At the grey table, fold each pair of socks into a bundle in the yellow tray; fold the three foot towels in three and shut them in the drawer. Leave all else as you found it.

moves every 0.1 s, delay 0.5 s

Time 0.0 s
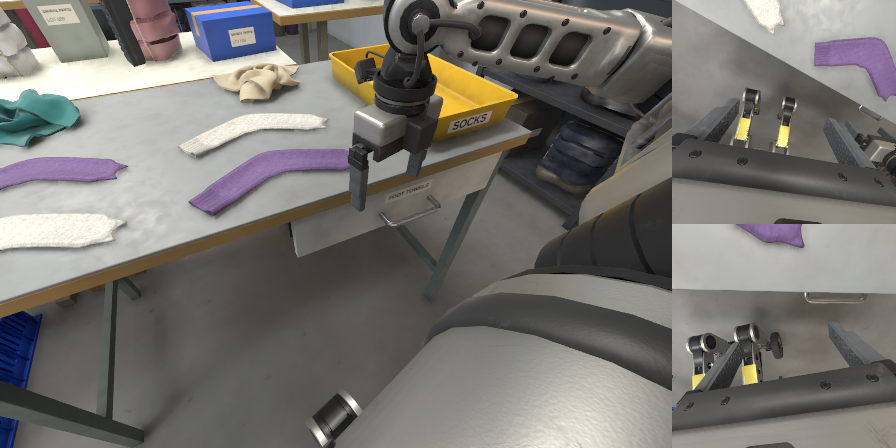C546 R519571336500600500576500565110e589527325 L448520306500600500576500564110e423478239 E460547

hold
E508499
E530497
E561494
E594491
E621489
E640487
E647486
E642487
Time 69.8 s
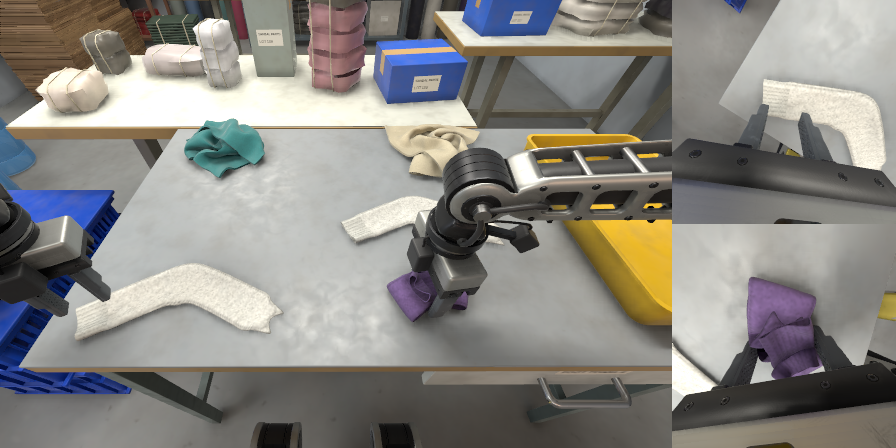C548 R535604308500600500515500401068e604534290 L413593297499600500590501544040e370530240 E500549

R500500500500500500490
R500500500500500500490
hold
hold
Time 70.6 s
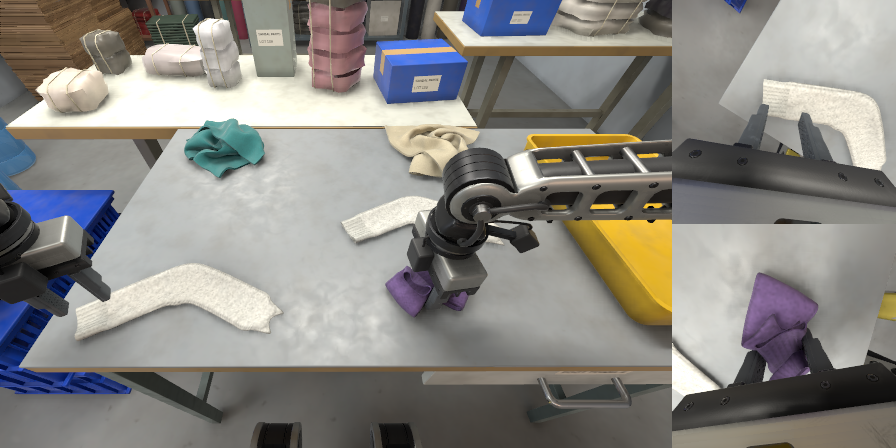C548 R535604308500600500515500401044e604534290 L413593297499600500590501544040e370530240 E500549

hold
hold
R500500500500500500490
R500500500500500500490
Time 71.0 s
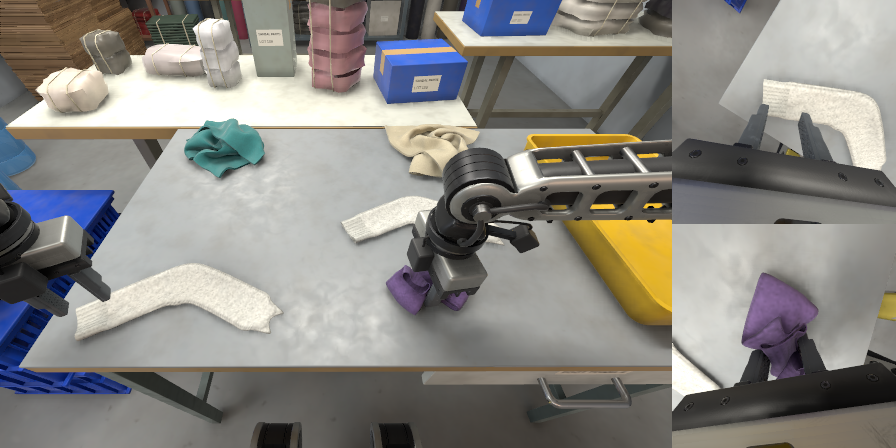C548 R535604308500600500515500401034e604534290 L413593297499600500590501544040e370530240 E500549

hold
hold
hold
hold
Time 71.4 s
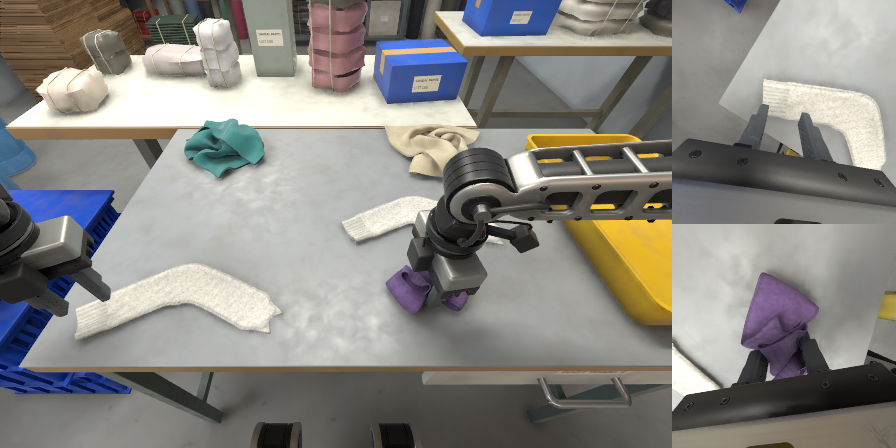C548 R535604308500600500515500401037e604534290 L413593297499600500590501544040e370530240 E500549

hold
hold
R500500501500500500497
R501500501500500500490
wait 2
R500500500499501500500
hold
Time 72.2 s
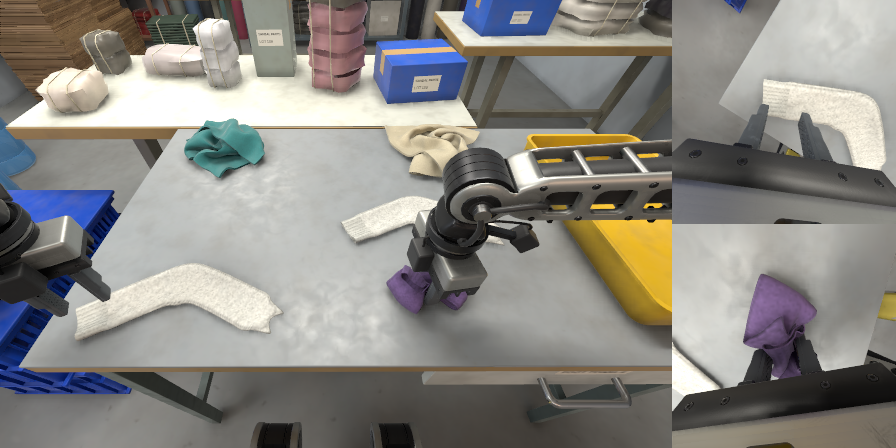C548 R535604308500600500515500401028e604534290 L413593297499600500590501544040e370530240 E500549

hold
R500500500
hold
hold
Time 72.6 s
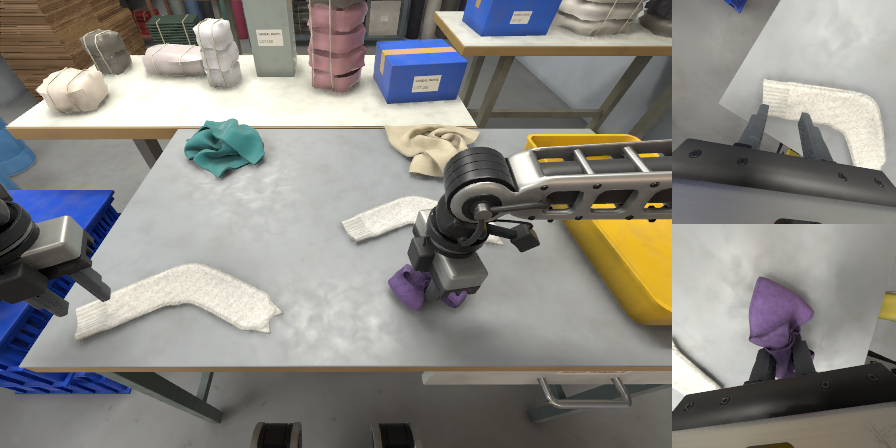C548 R536604308500600500515500401019e604534290 L413593297499600500590501544040e370530240 E500549

R501493500
R502486500e502489499
R502484501501499499500
R502484501
R502484500500500500500
R502485500
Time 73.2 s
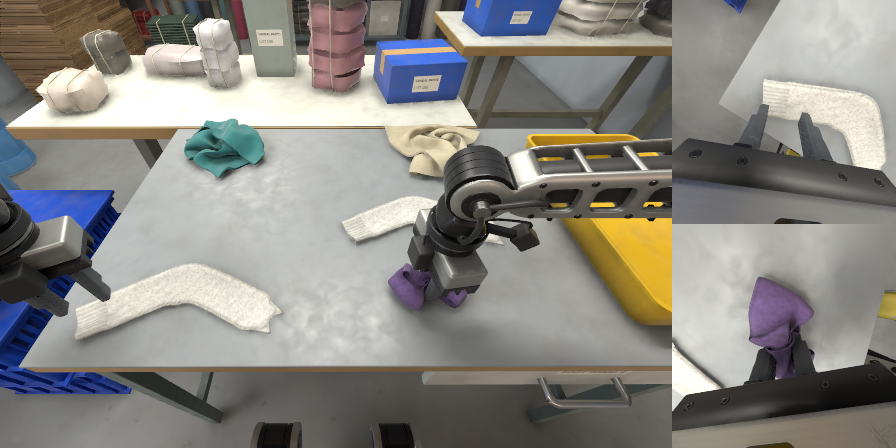C548 R536604308500600499514500401019e604534290 L413593297499600500590501544040e370530240 E500549

R501491500
hold
hold
hold
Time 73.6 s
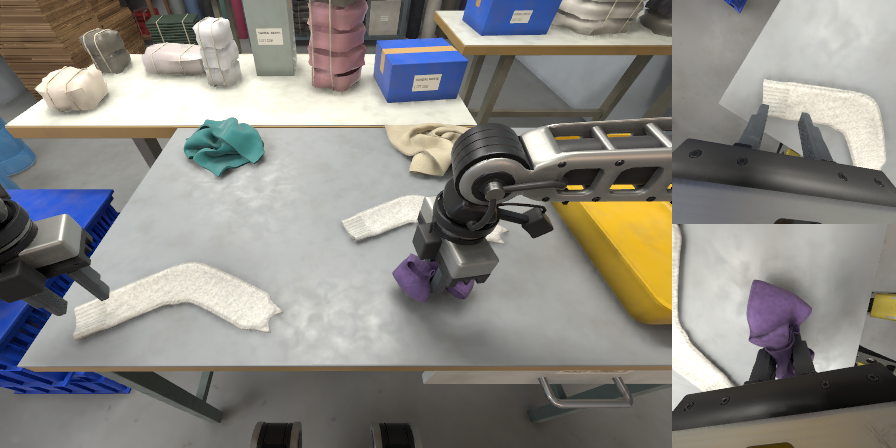C548 R537596308501600500515500401019e605529289 L413593297499600500590501544040e370530240 E500549

R510496501
R521491502
R530487502
R535485502
R538484502
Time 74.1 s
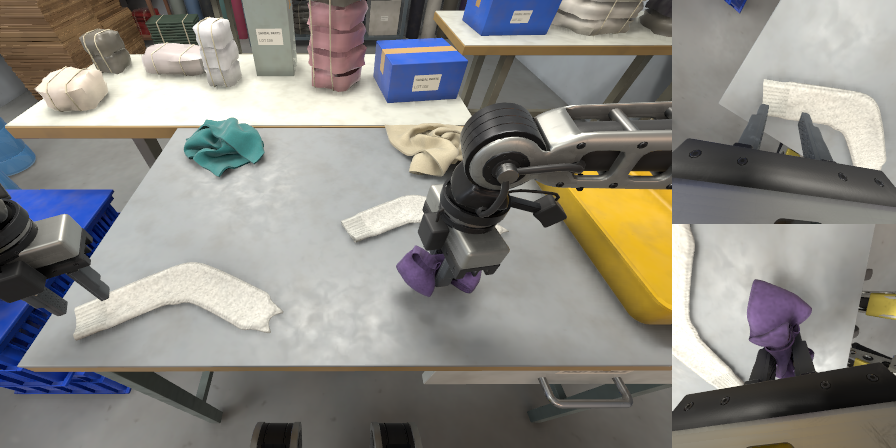C548 R537593308500600500515500401019e606528289 L413593297499600500590501544040e370530240 E500549

R539485502
R539486503
R539488503
R540492503500501500500
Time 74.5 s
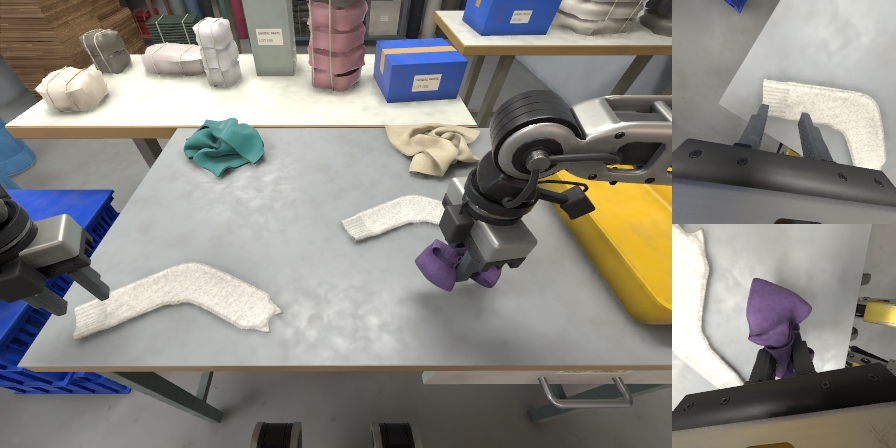C548 R547589309500600500515500401019e615526279 L413593297499600500590500544040e370530240 E500549

R541494503
R542496503500502500500
R541497503499503500500
R541498503499504499500
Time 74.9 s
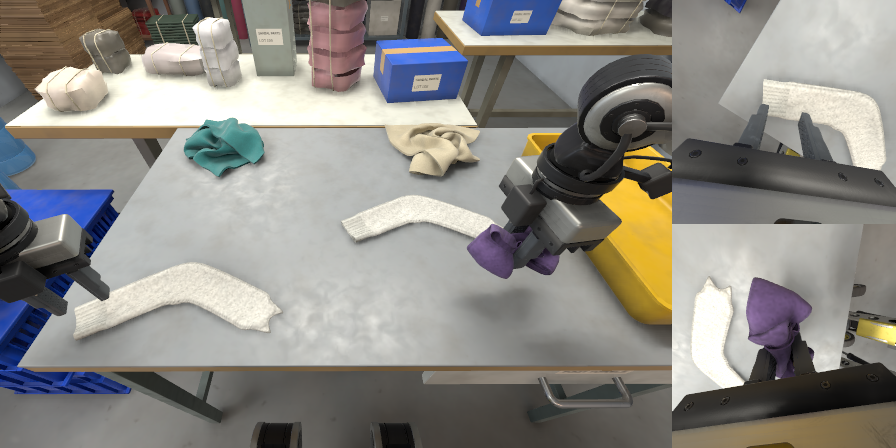C548 R564582310500600500515500401019e623526265 L413593297499600500590500544040e370530240 E500549

R542498503500504499500
R542499504501503500500
R541499504500503500500
R541499503500503499500
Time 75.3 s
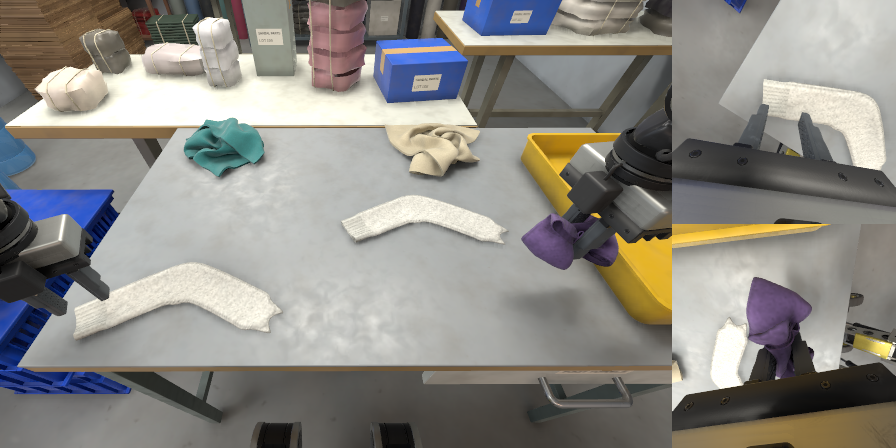C548 R580580311499600501513501401019e627527255 L413593297499600500590500544040e370530240 E500549

R541499503500503499500
R542499503500503500500
R541501504500503500500
R541506503
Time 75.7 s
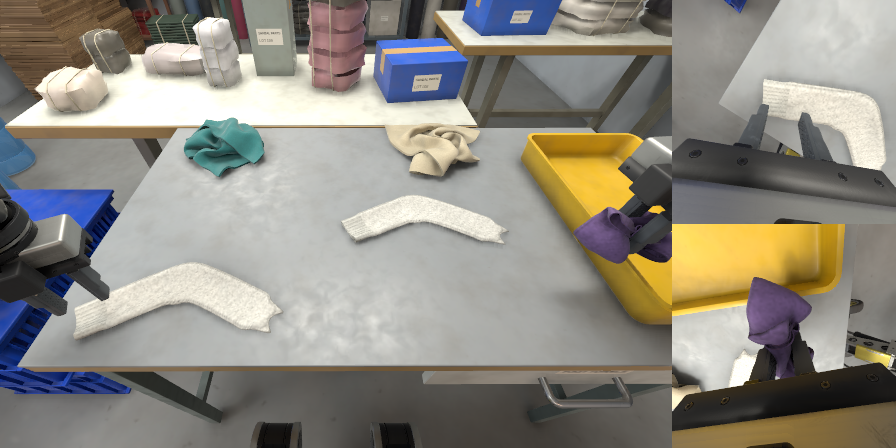C548 R601579313499600500508500400019e629528245 L413593297499600500590501544040e370530240 E500549

R539511503
R534518502
R527526502
R515534501
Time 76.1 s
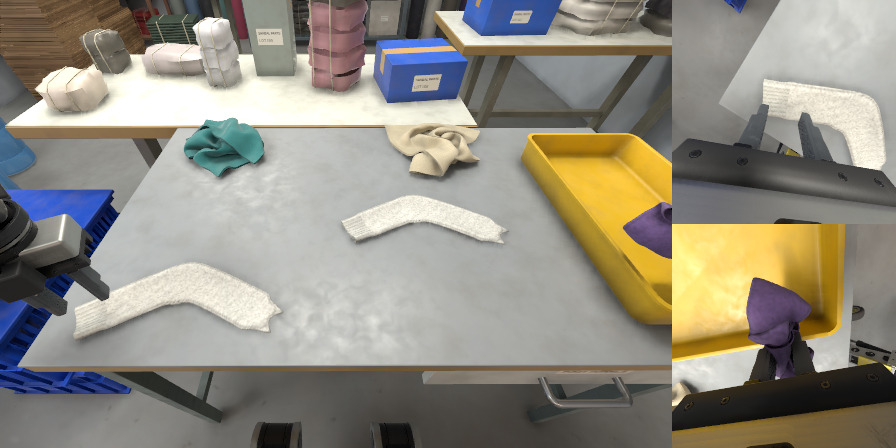C548 R619579314499600500503500400019e629529243 L413593297499600500590501544040e370530240 E500549

R505538501
R500532500e500501504
R499523500e501499503
R500512500
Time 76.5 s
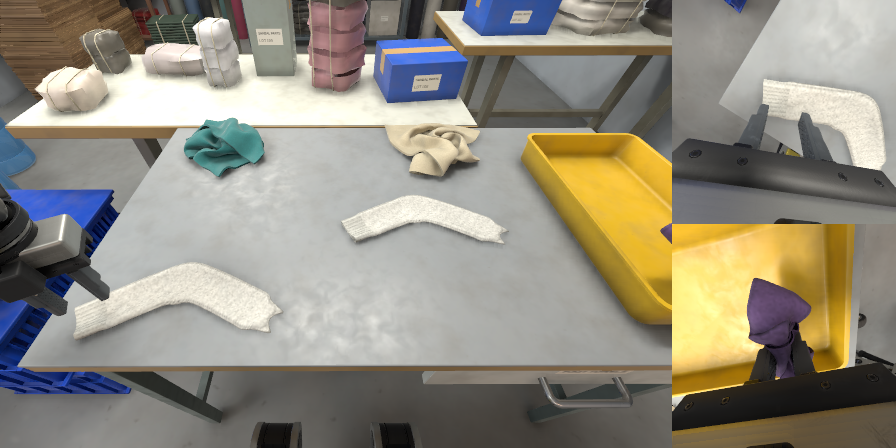C548 R633583315499600500502500400019e629529243 L413593297499600500590501544040e370530240 E500549

hold
hold
hold
hold
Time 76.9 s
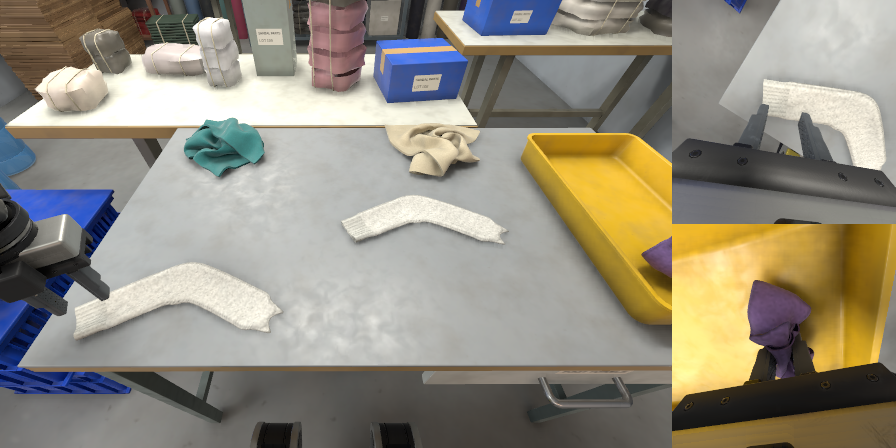C548 R637600315500600500502500400019e629531245 L413593297499600500590501544040e370530240 E500549

R499500500500500500521
R499500499500500499540
R500499499500501499540
R500497500500501500538
R499490500
R499483500
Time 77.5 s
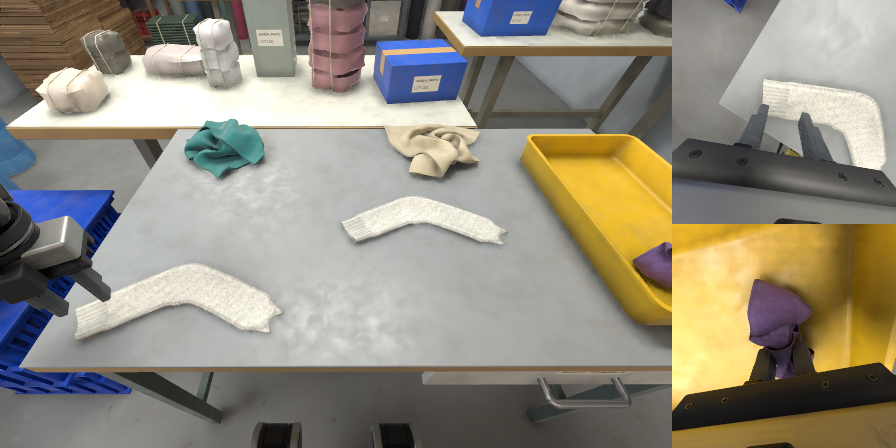C548 R637602315500600500502500400021e629531246 L413593297499600500590501544040e370530240 E500549

R499477500
R498472500
R498471500
R498472501
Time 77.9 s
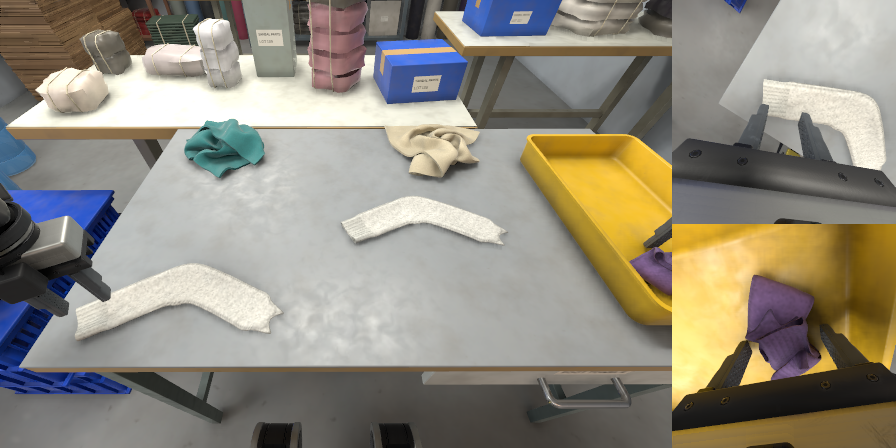C548 R637600315500600500501500400090e629531245 L413593297499600500590501544040e370530240 E500549

R498477500
R498484500
R499492500
hold
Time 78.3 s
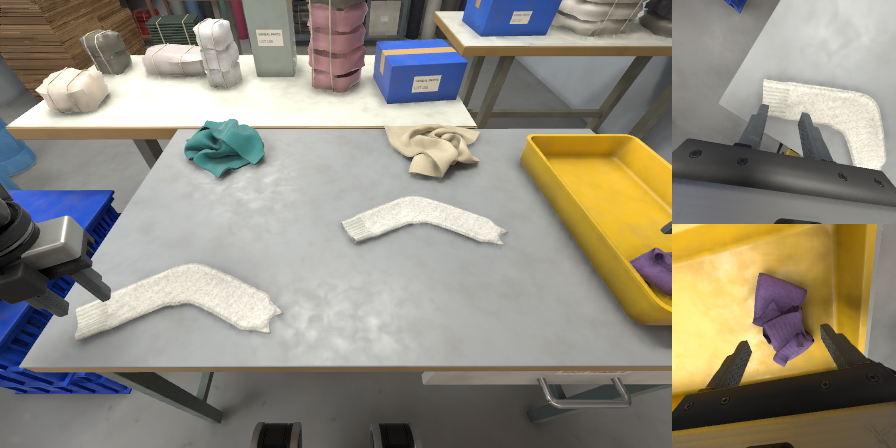C548 R636588315500600500501500400090e629530243 L413593297499600500590501544040e370530240 E500549

hold
hold
R489500499500497500497
R475500498500494500500 L500500500500500499497
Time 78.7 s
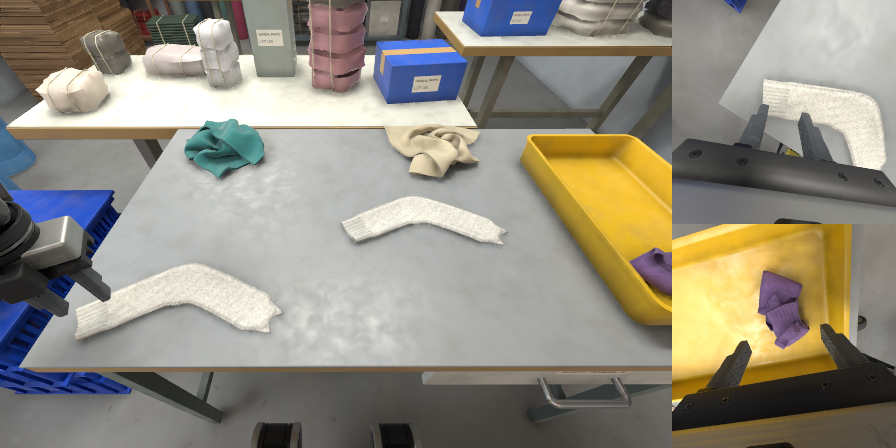C548 R636581315500600500501500400090e629529243 L413593297499600500590501544040e370530240 E500549

R464500496500493500495
R457500496500492500492 L499501500
R454500496500491500500
R453500495500490501496
R454501495500490501500
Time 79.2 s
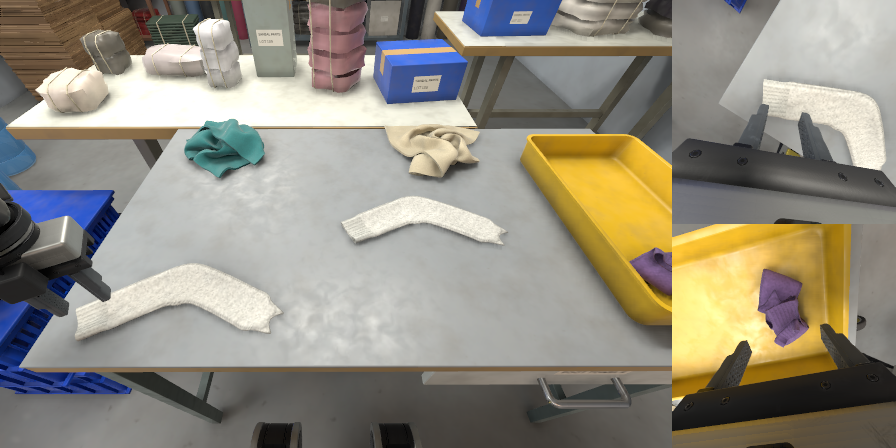C548 R632581315500600500505500400087e629529243 L413593297500600500590500544040e370530240 E500549

R454501496499490501496 L500501500500501500497
R454500496499490500500
R454500495500491500496 L499501500
R454500494500491501500
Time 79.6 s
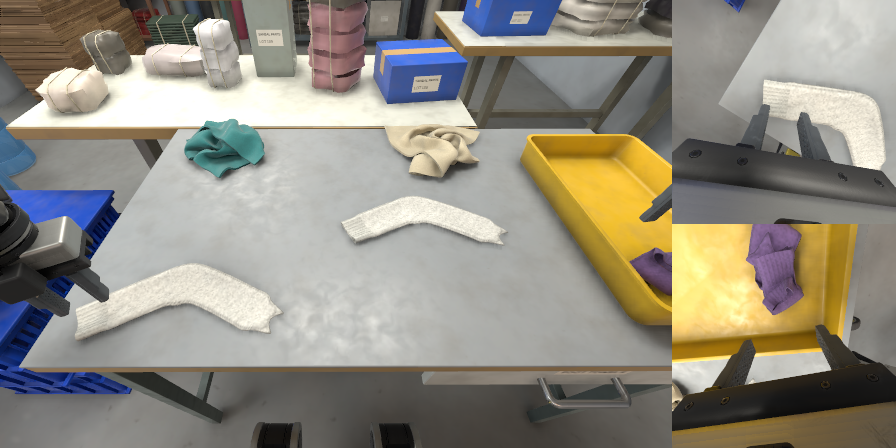C548 R616581313501600500515500401079e629529242 L413594297500600500590500544037e370530240 E500549

R454500495500490501496e494496524 Le501500500
R454501495500490500500 L500500499
R454501494500491500497
R454502494500491501500 L499501500
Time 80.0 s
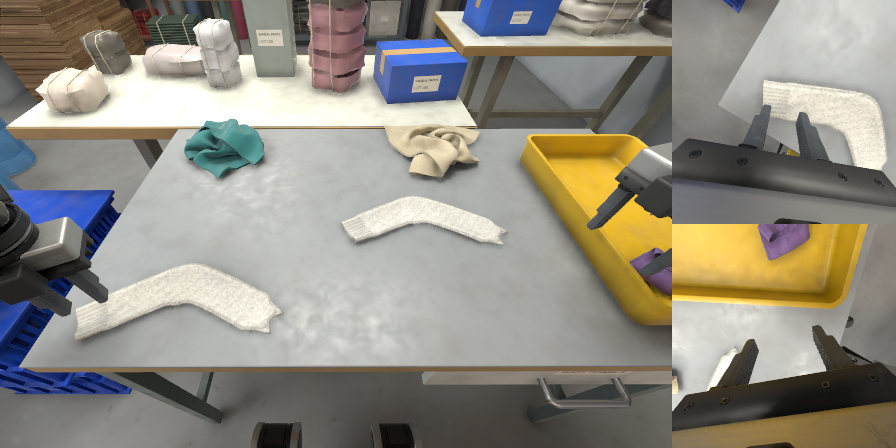C548 R593581311501600500532500405067e628529249 L413594297500600500590500543034e370530240 E500549

R454502494500491501496
R454503494499491500500
R454504494499490500497
R454504494500490501500e474498536
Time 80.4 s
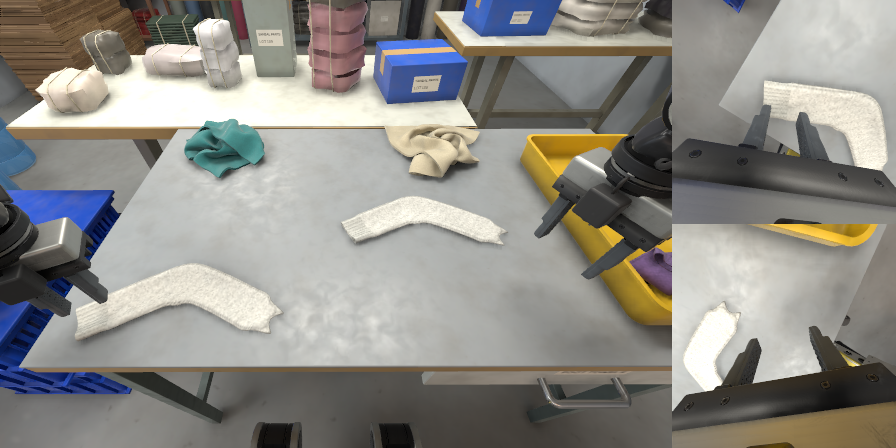C548 R573581309501600500545500411060e625528261 L413594297500600500590500543034e370530239 E500549

R454503494500491501496e469497536 L500501499
R455504494500491500500e467500535
R455505493500491500496e463503533
R454505493500491501500e460502530 L499500500
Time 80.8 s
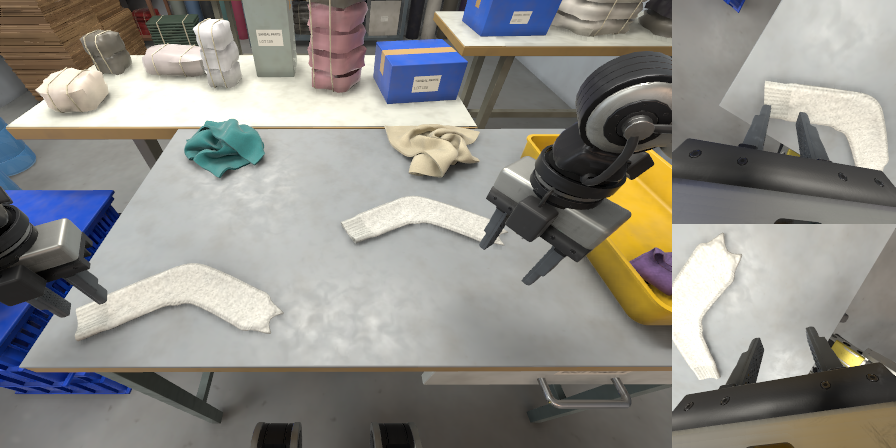C548 R555582306501600500556500417056e619528273 L412594297500600500590500543034e370530239 E500549

R454506494500490501497
R455506494500490501500 L499500500
R455506494500491500496
R455506494501491500500 L499501500
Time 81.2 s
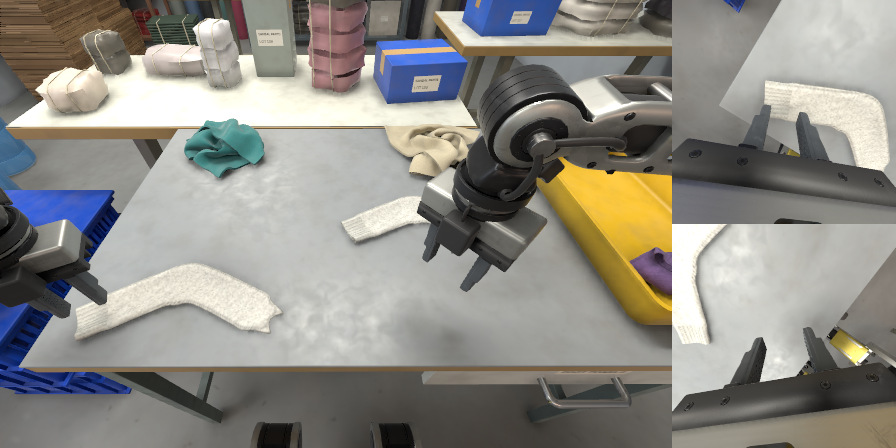C548 R532585303501600500569499427045e601529293 L412595297500600500590500543034e370530239 E500549

R454507494501490501500 L499502500
R454507494500491501500 L499502499
R455507494500492500497
R455508495500493500500 L499501499
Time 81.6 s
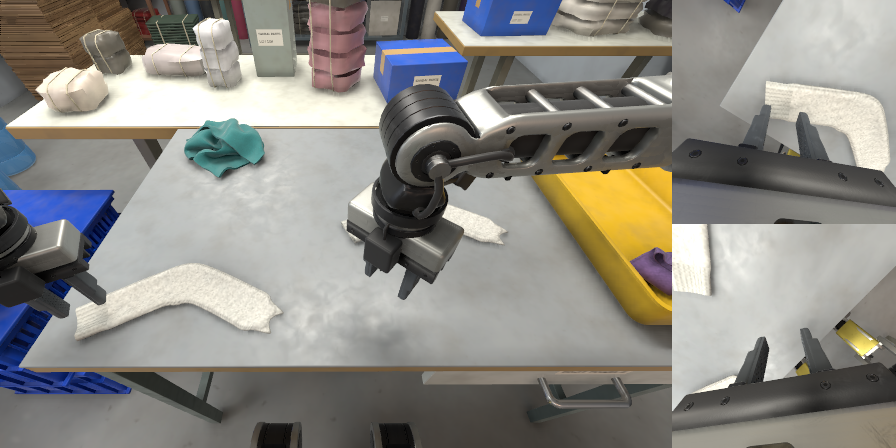C548 R514586301500600500577500437042e587529302 L412595297500600500590500543034e370530239 E500549

R456511495500494501500 L499502500
R460517496500495501500 L498505500
R467522496500495501500 L499509499
R481523498500496501500 L499516499
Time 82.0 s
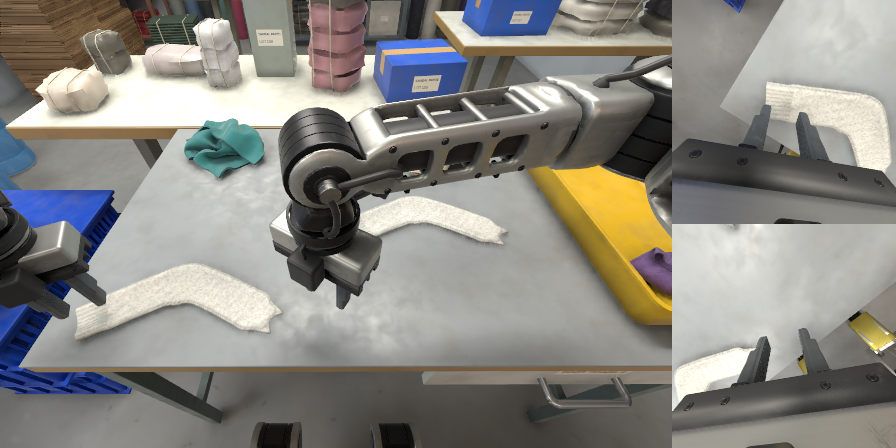C548 R492590298501600500586500449035e560532309 L412595296500600500590500543034e370530238 E500549

R494521500 L500519500
R500513500 L500513500
hold
hold
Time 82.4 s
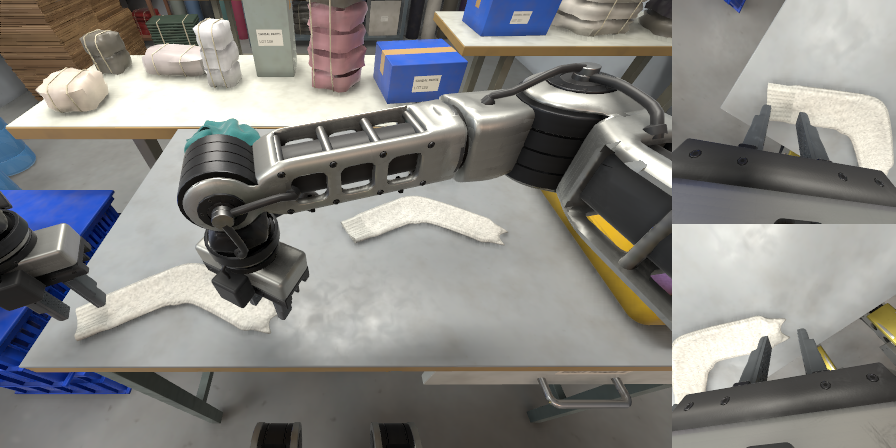C548 R475595296501600500590499456035e546535308 L411596296500600500590500543034e370530238 E500549

R500500501501500500497
hold
R500500500500500500500
hold
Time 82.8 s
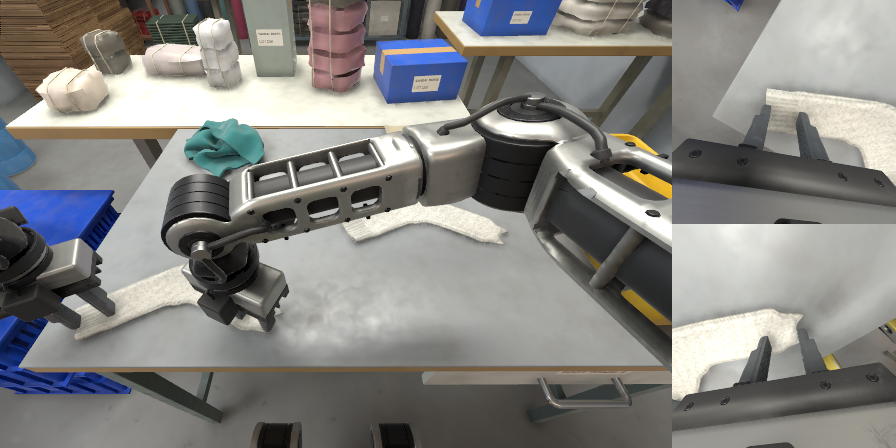C548 R470603295500600500591500460035e541539307 L411603296500600500590500543034e370531239 E500549

R500501500 L500501500
R500502500
R500503500 L500502500
R500503500
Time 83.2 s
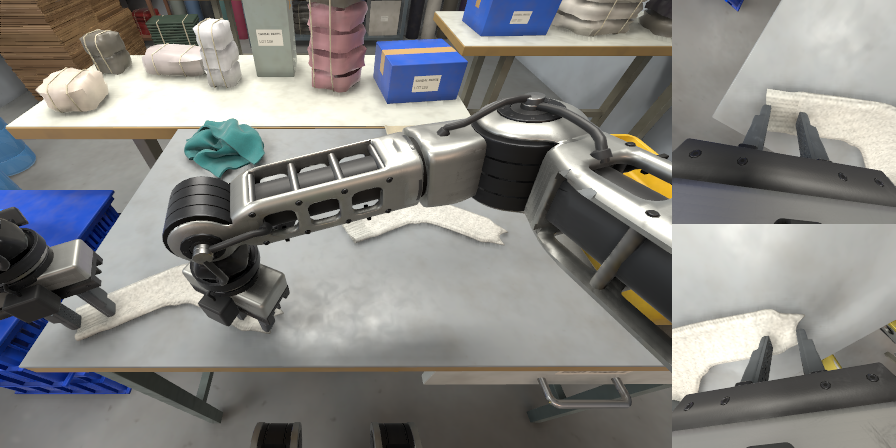C548 R470603295500600500591500460032e541539307 L411603296500600500590500543034e370531239 E500549

R500503500
R500503500500500500492 L501501500500500500490
R499503500 L502502501500500500490
R498503501500500499494 L503502502500500500490
R497503501 L503502502500500500494
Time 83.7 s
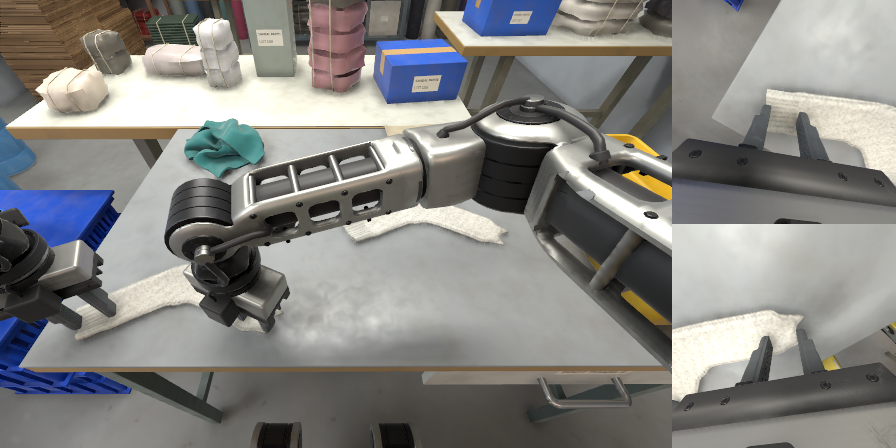C548 R470604295500600500591500460032e541540307 L411604296500600500590500543034e370531239 E500549

R497503502499500499493 L503502502500500500490
R497502502 L503503502500500500493
R497503502500500500496 L504503502500500500493
R496503502 L504502501
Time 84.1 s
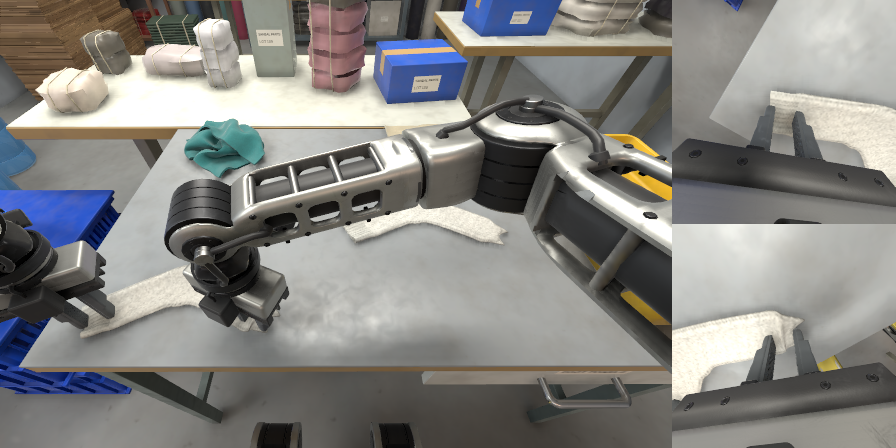C548 R470604295499600501591501460019e541540307 L411604296500600500590500543024e370531240 E500549

R497503502500500500495 L504502501
R497503501 L502503501500500499495
L501503501
L501502500
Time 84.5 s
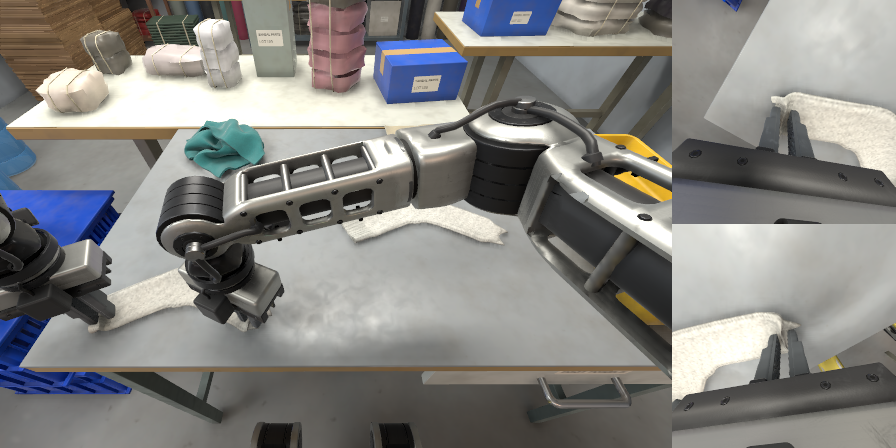C548 R468604296500600500591500459005e539540306 L413604297500600500590500543005e370532242 E500549

hold
L500502500
hold
hold
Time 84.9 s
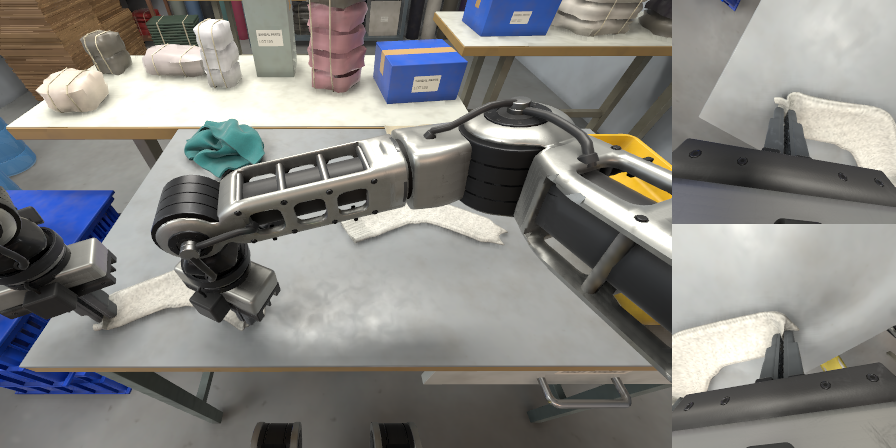C548 R467604297500600500591500459003e538540306 L414604298500600500590499543003e370533243 E500549

R501493501 L501492501
R502481502 L502480502
R503470503 L504469502
R506465504 L506465503
R514470508 L515470508
R524479512500501499500 L525479513
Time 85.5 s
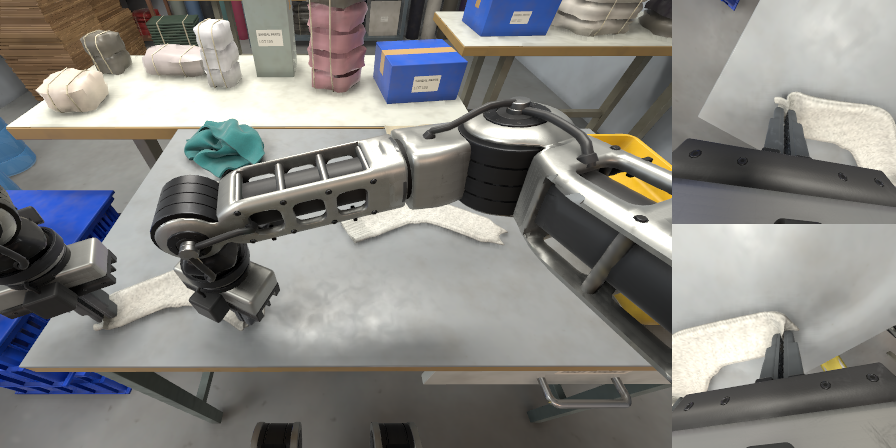C548 R467604297500600500591500460003e538539306 L414604298501600500590499543003e370532243 E500549

R531487515 L532488517499501500500
R535492516499501500500 L535493517
R536495516 L536495517
R536497515 L536496517e520506542
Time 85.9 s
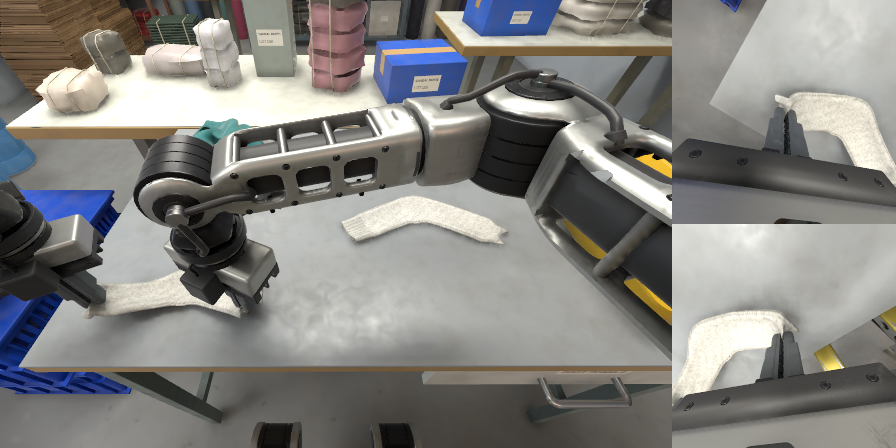C548 R469591298500600500591500460003e542532308 L417591299501600501590499543003e370532245 E500549

R536497515 L536497517e521503540
R537498515500501499500 L536498517500501500500
R537498515 L537498517
R537498516 L537498517
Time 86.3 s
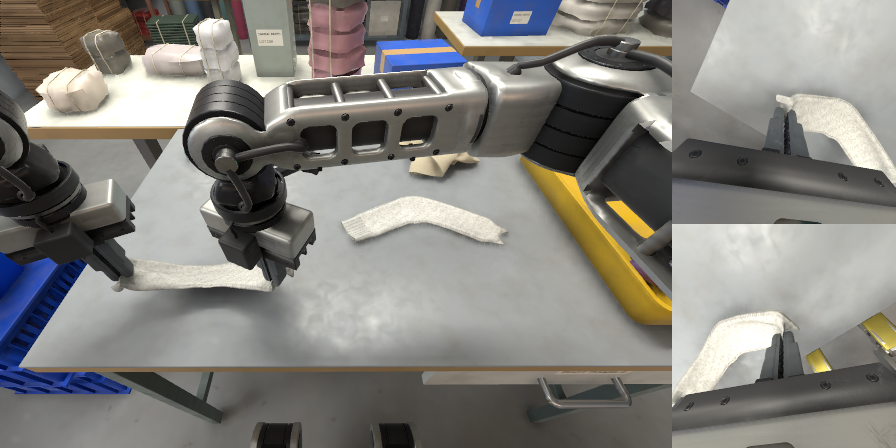C548 R483585305500600500591500458003e557530309 L431585306501600499591500542003e376536263 E500549

R537499516500501500500 L536499516
R536499516 L536499516
R536499515 L536499516501501500500
R536500515 L536500517
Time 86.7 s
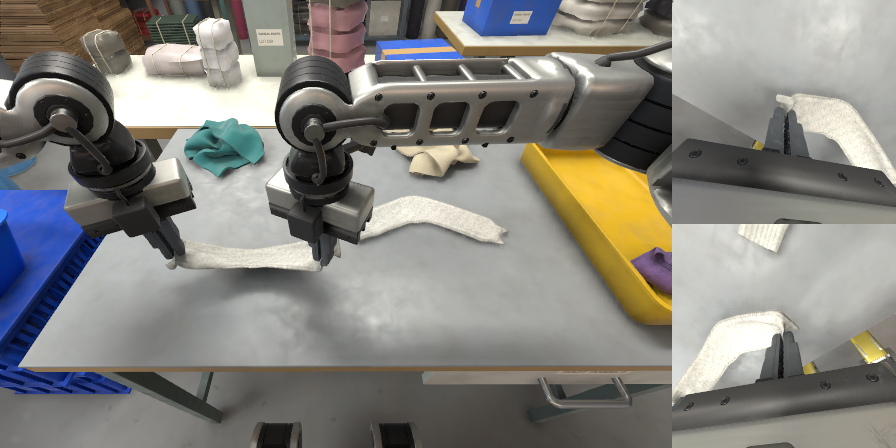C548 R497584310500600500591500458003e569529307 L445584313500600499591500542003e383537276 E500549

R536501515500501500500 L536502517
R536503516 L536503516
R536505515500501499500 L536504516500501500500
R536506515500501499500 L536506516
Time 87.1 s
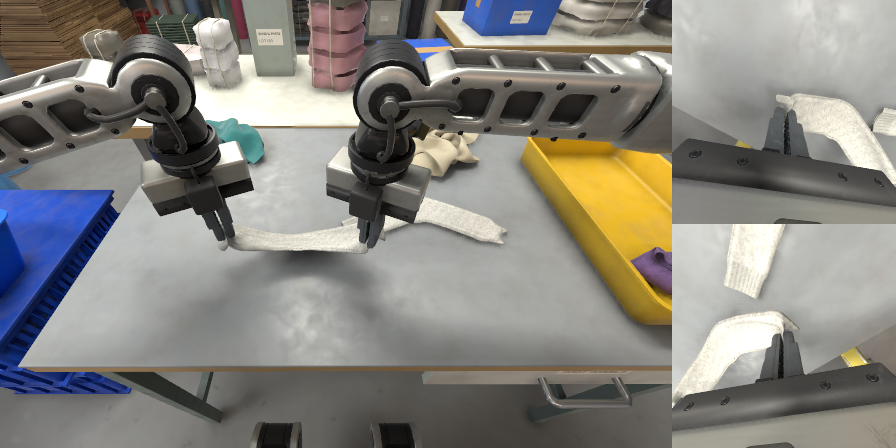C548 R513583318500600500590500457003e584529303 L461583320500600499591500541003e396539291 E500549

R536507515500501500500 L536508516
R536508515500501500500 L536509516
R536509514 L536509516501501499500
R536510514500501499500e514499487 L536509515
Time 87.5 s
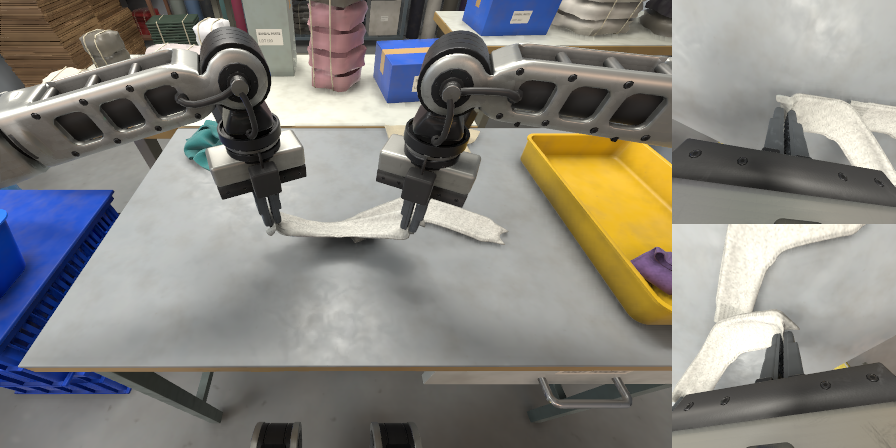C548 R531584325500600500590500456003e599530295 L479584328500600499591500541003e415539302 E500549

R536509514 L536509515500501500500
R535508514500501500500 L534509515500501500500
R529507511 L528506513
R520505508501501500500 L520504509
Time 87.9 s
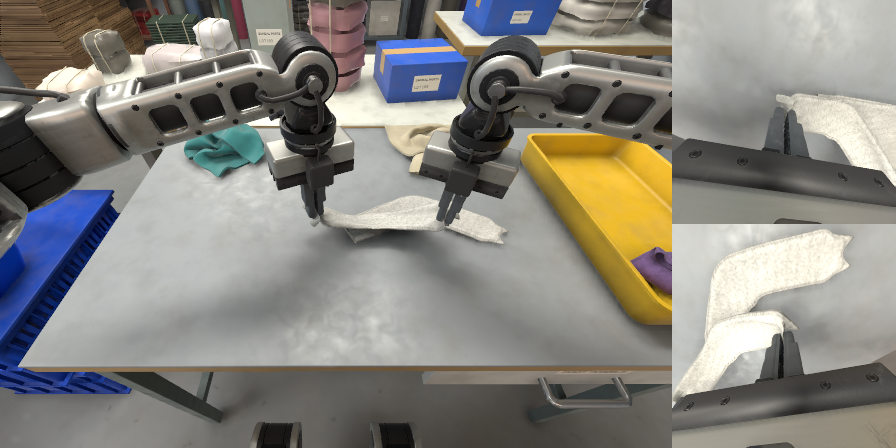C548 R545586331500600500589500455003e605531290 L493587334500600499592501540003e427540306 E500549

R509502505 L510502504
R503500502
hold
hold
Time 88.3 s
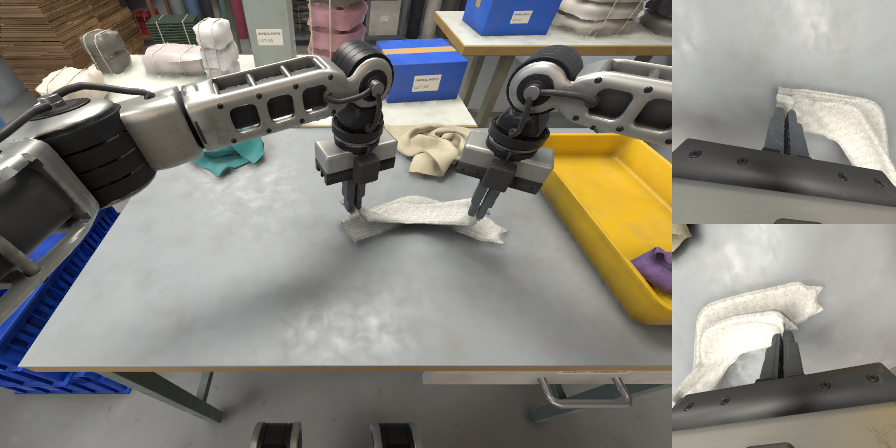C548 R561590337500600499589499454003e610531285 L509591341500600499592501539003e445540308 E500549

hold
R499507496 L500507497
R499513493 L500513494
R500516493 L500516493
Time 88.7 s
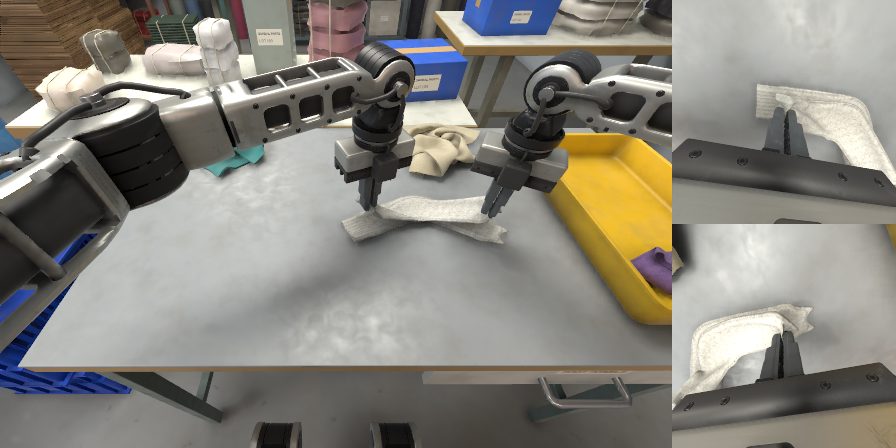C548 R567592339500600500588500453003e612532283 L514592343500600499592500539003e451540308 E500549

R501516495 L500515494
R500516496 L500516495
R500516497 L500516497
R500510498 L500510498
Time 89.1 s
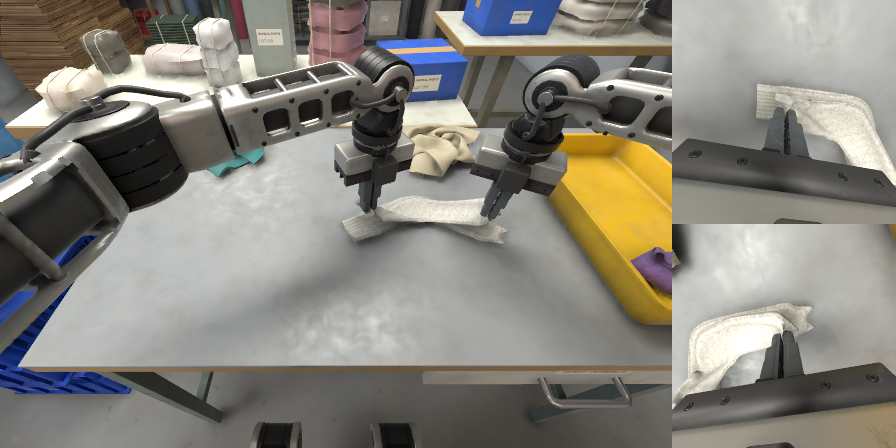C548 R566594338501600500588500453003e612533282 L514595342500600499592500538003e451541308 E500549

hold
hold
hold
hold
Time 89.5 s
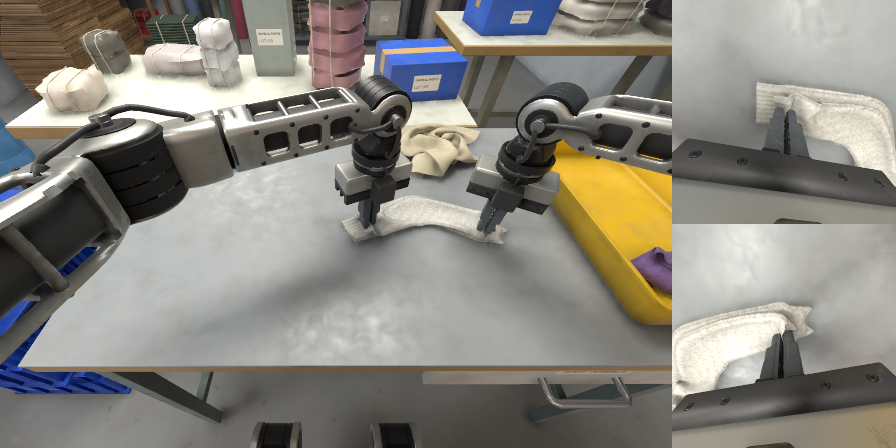C548 R567602336500600500588500453003e613536281 L514602340500600499592500538003e450545307 E500549

R500501500
R500502500 L500501501
R500503500
R501502499499500500510 L499500499500500500510
R502501498 L497500498500500500509
R503501498500500500508 L496500499500500500509
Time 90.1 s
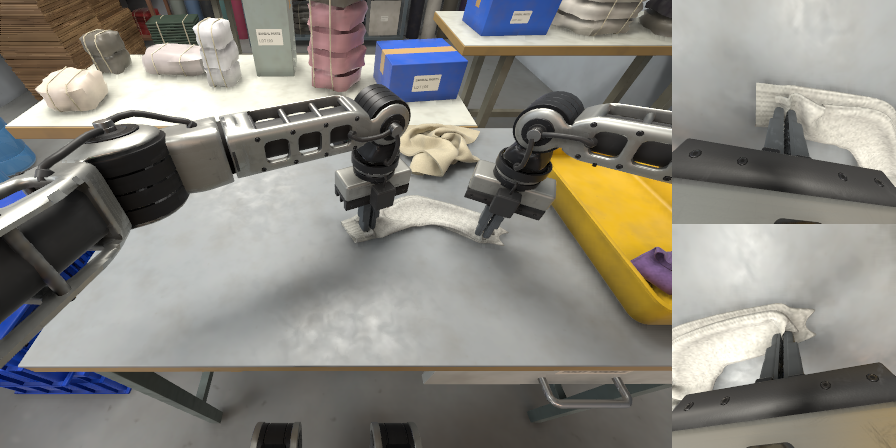C548 R567602336500600500588500453003e613536281 L514602339500600499592500539003e450545307 E500549

R504501498 L496500499
R505501498500500500508 L496500498500500500514
R505501498 L496500498
R504501498500500500507 L496500499500500500508
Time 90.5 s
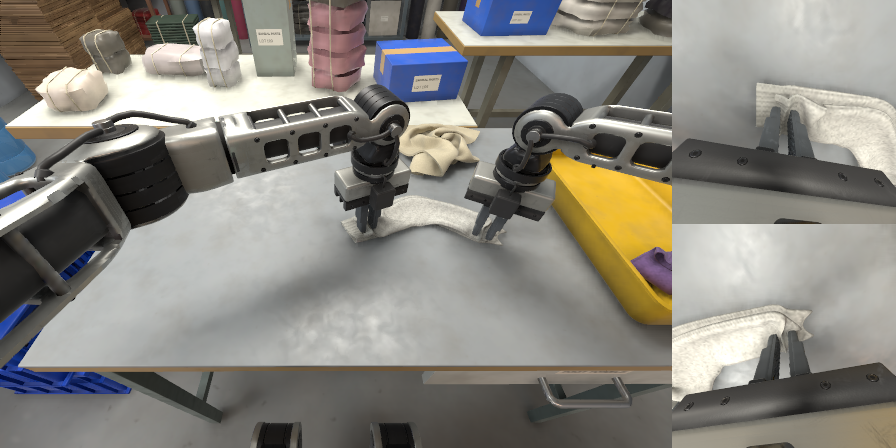C548 R567603336500600500588500453013e613536281 L514603339500600499592500539013e450545307 E500549

R504501498 L496500499
R503501498 L497500498
hold
hold
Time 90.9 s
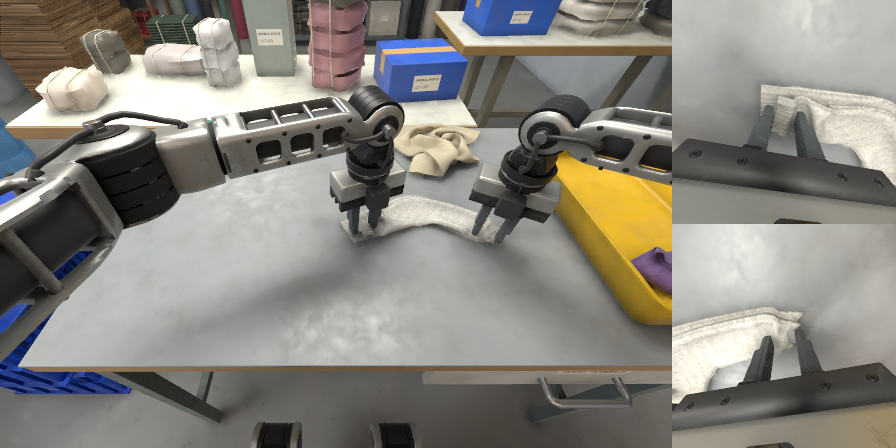C548 R569603335500600500588500453028e614536280 L512603339500600500592500539028e447546307 E500549

hold
R501492500 L500492501
R501484500 L498482501
R500484501 L492476500
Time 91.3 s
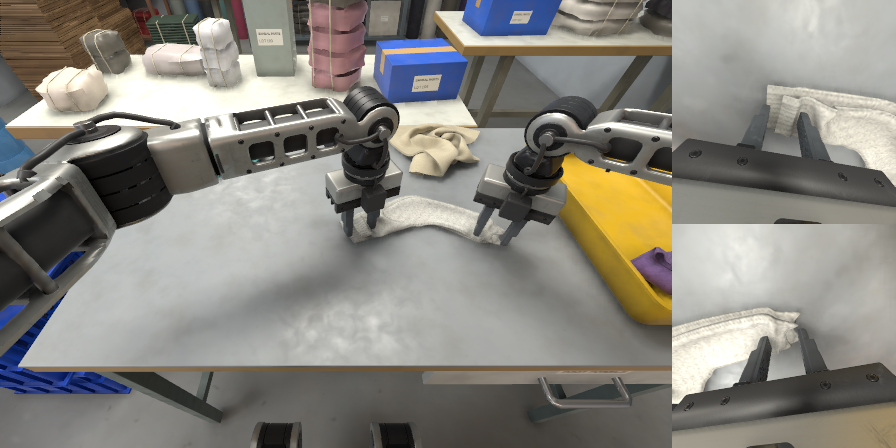C548 R570603334500600500588500453036e615536279 L511603338500600500592500539036e445546307 E500549

R500489501 L485475498
R500493501 L477480496
L471487493
R500499500 L467491493
L467492493
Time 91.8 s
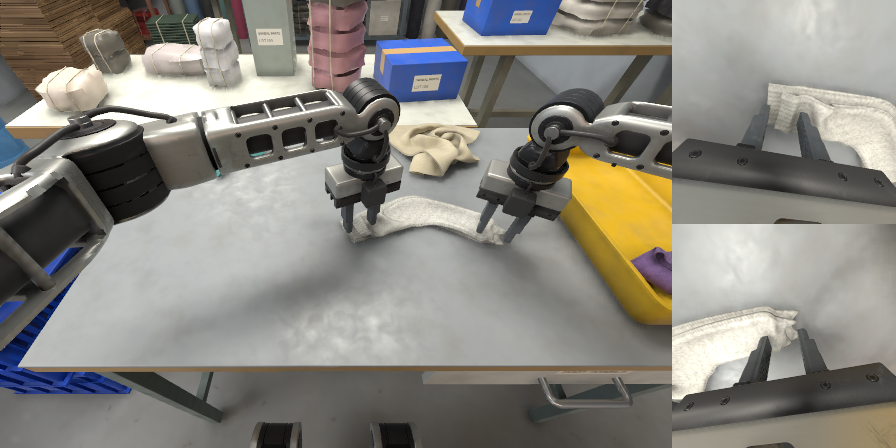C548 R570600334500600500588500453035e615535278 L510599338500600500592500539036e445544308 E500549

R500499500 L467494493
L466494493
L466494493
L468494493
